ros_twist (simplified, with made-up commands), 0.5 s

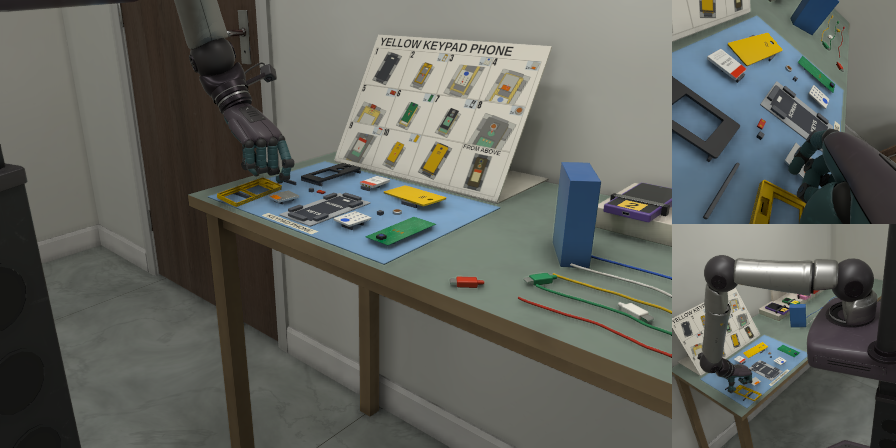R 486 1 20, 0 0 -100, -31 -95 0, 34, tips 16 13 109, 16 80 110, 6 44 75, -10 40 66, -21 39 60. Base. Camera -418 -607 366, 82 43 -37, 46 -89 -2

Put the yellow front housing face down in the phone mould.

twist: {linear: {x: -0.006, y: 0.007, z: -0.009}, angular: {x: 0.04, y: -0.07, z: 0.12}}
gripper: {position: 0.033}
thumb: {thumb_x: 0.000, thumb_y: 0.000, thumb_z: 0.000}
index: {index_x: 0.000, index_y: 0.000, index_z: 0.000}
middle: {middle_x: 0.000, middle_y: 0.000, middle_z: 0.000}
ring: {ring_x: 0.000, ring_y: 0.000, ring_z: 0.000}
little: {little_x: 0.000, little_y: 0.000, little_z: 0.000}
cmd_vel: {linear: {x: 0.000, y: 0.000}, angular: {z: 0.000}}
